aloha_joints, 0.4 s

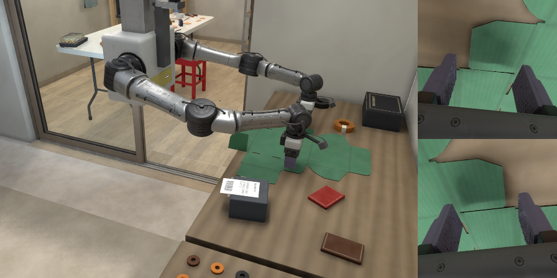R joints 78 15 -71 47 73 -92 29, 702 -167 44, 0 5 -100, 0 -100 -5, 70. L joints 79 16 -75 47 76 -90 30, 702 163 44, 0 -5 -100, 0 -100 5, 70. Torso joints 242. Base. Camera 802 -1311 739, -30 82 -49, 93 36 3
[1.375, 0.274, -1.300, 0.819, 1.330, -1.570, 0.517, 0.75, 1.354, 0.270, -1.239, 0.815, 1.272, -1.597, 0.499, 0.75, 0.242, 0.000, 0.000, 0.000]

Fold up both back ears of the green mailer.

[1.354, 0.226, -1.303, 0.730, 1.313, -1.530, 0.477, 0.75, 1.335, 0.227, -1.242, 0.721, 1.255, -1.554, 0.451, 0.75, 0.242, 0.000, 0.000, 0.000]
